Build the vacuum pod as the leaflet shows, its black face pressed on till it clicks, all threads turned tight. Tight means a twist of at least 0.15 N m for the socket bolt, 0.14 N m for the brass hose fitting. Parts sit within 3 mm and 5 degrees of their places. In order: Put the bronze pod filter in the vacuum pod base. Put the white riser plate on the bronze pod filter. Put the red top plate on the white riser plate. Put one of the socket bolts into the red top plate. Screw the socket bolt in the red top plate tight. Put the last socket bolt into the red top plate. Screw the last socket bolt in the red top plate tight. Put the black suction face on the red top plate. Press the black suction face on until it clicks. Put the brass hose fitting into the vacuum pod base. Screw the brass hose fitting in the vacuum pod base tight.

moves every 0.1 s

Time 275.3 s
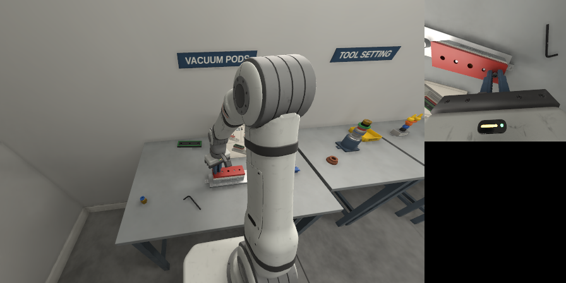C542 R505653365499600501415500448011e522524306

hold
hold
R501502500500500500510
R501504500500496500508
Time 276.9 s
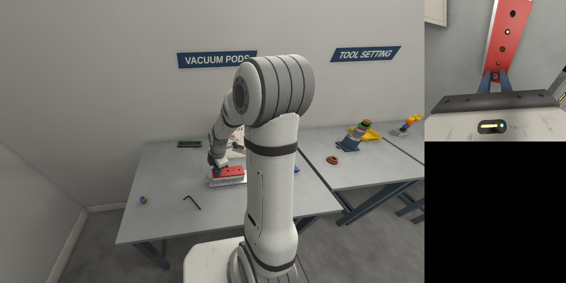C542 R506653365500600500550500413019e522524307

R500500500500466500500
R500500500500453500500
R500499500500446500500
R500499500500444500500
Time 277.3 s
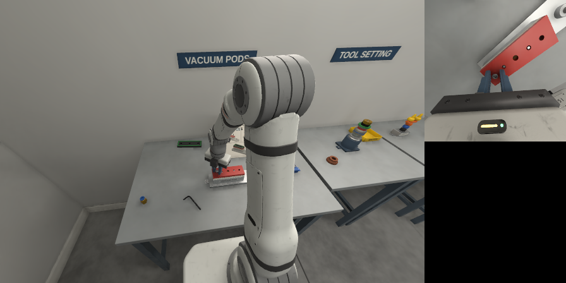C542 R506653365500600500593500463019e522524306

R500499500500444500500
R500499500500444500500
R500499500500444500500
R500499500500444500500
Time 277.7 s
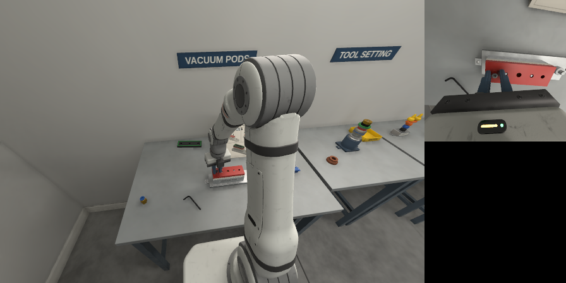C542 R506653365500600500595500532019e522524306

R500499500500444500500
R500499500500444500500
R500499500500444500500
R500499500500444500500
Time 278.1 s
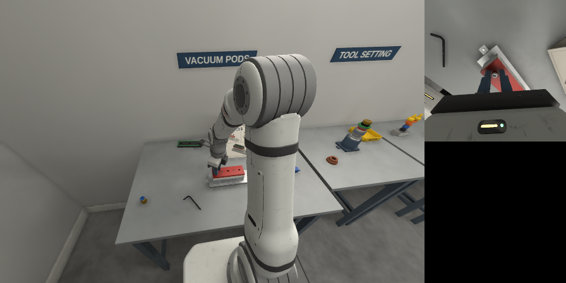C542 R506652366500600500534500594019e522523306

R500499500500444500500
R500500500500444500500
R500500500500444500500
R500499500500444500500
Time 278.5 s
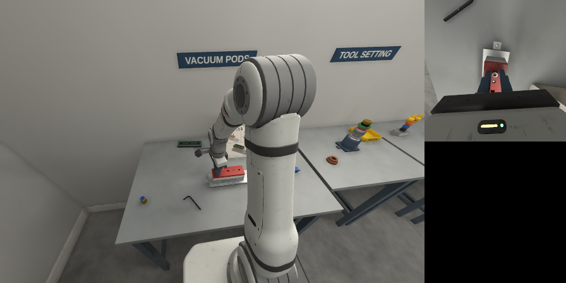C542 R506652366500600500456500590019e522523306

R500499500500444500500
R500499500500447500481
R500500500500465500500
R500500500500489500500
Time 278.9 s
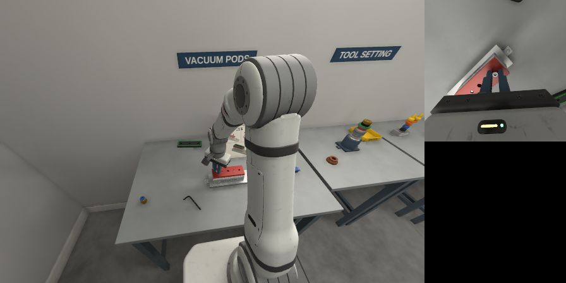C542 R506652366500600500413500550013e522523306

R500500500500520500500
R500500500500543500500
R500500500500554500500
R500500500500556500500
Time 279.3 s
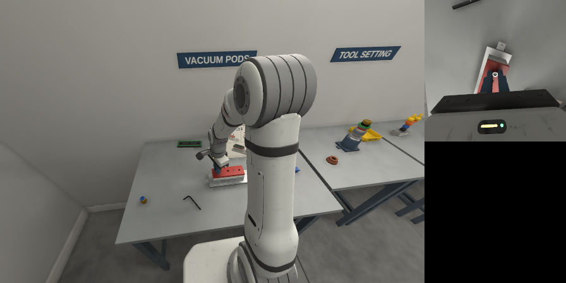C542 R506652366500600500455500589011e522523306

R500500500500557500500
R499500500500557500500
R499500501500556500500
R499500501500556500500
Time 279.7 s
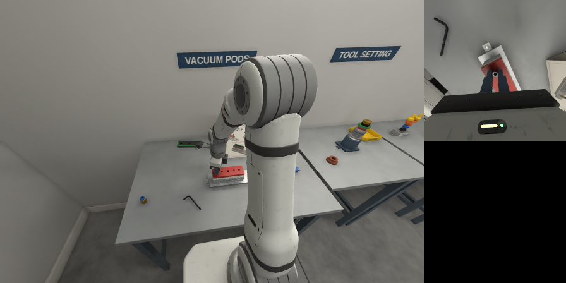C542 R506652365500600500533500594011e522523306

R499500501500556500500
R500500502500556500500
R500500502500556500500
R500500502500557500500
